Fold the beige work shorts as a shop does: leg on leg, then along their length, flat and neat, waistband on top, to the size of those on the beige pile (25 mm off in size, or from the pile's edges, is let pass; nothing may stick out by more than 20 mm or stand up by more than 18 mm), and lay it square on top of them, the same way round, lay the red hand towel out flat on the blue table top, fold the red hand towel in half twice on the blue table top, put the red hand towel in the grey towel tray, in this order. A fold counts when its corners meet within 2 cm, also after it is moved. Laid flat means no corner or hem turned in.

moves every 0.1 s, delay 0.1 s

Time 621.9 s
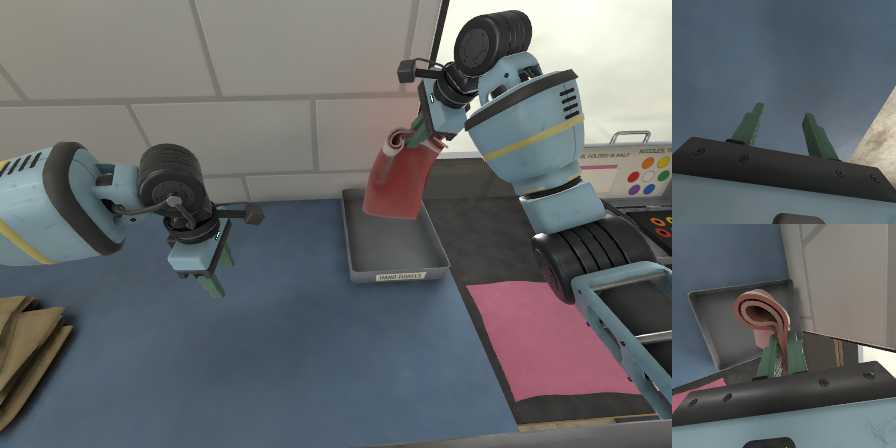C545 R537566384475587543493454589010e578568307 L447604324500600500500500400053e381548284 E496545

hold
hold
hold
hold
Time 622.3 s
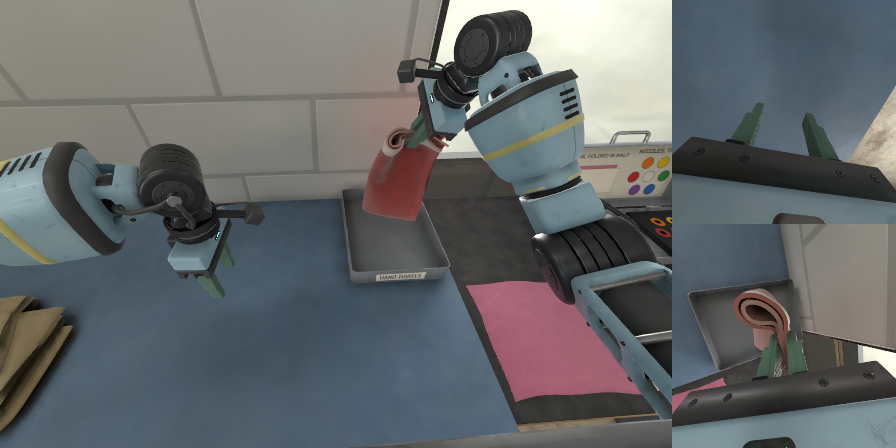C545 R537566384475587543493454589010e578568307 L447604324500600500500500400053e381548284 E496545

hold
R500501505500500500500
R500502509501500500500
R500503512
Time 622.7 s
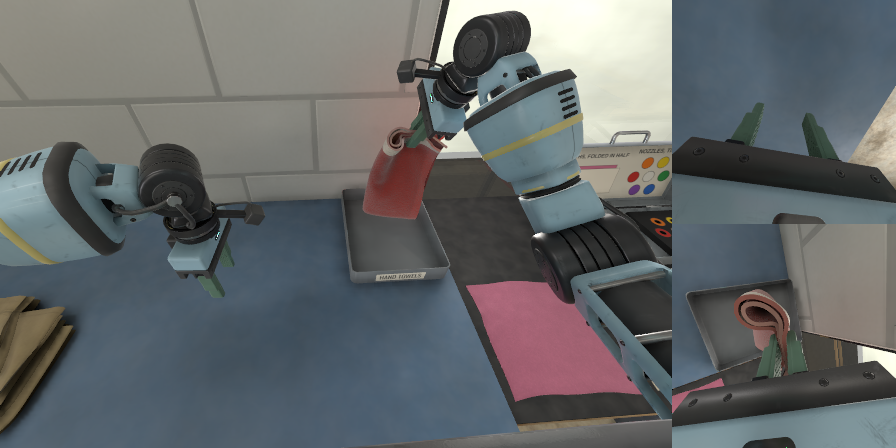C545 R537567386475586543493454588010e578567308 L447604324500600500500500400053e381548284 E496545

R500503513501500500500
R500503513502501500500
R500504513502501500500
R500504514502500500500
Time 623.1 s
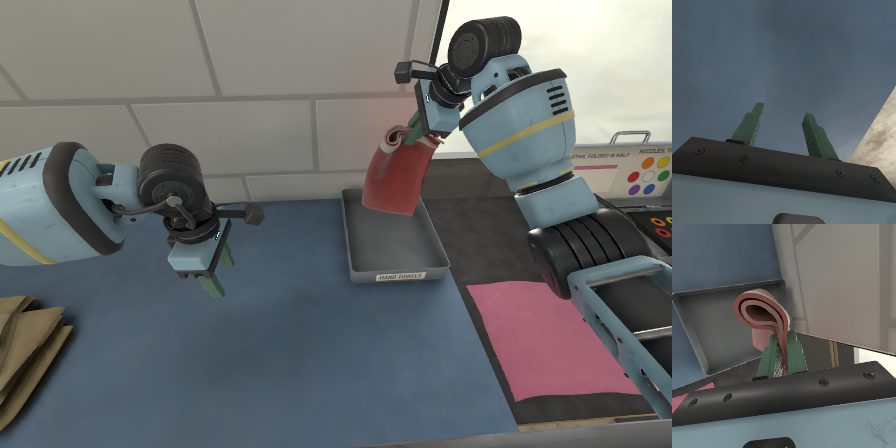C545 R537568392475585546493451587010e576566309 L447604324500600500500500400053e381548284 E496545

R500504515502500500500
R500505514502501500500
R500505514502501500500
R501506514502500500500
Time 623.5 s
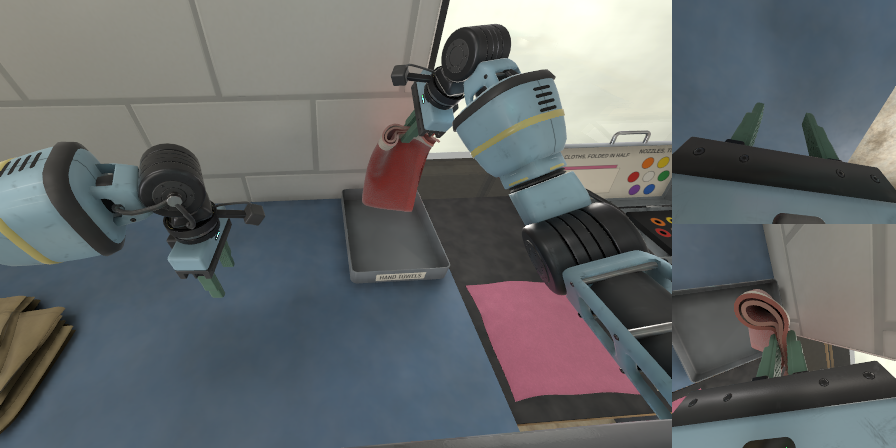C545 R537570397475584548494449586010e574565309 L447604324500600500500500400053e381548284 E496545

R500506514503500500500
R500506513
R500506513502501500500
R500506513503501500500
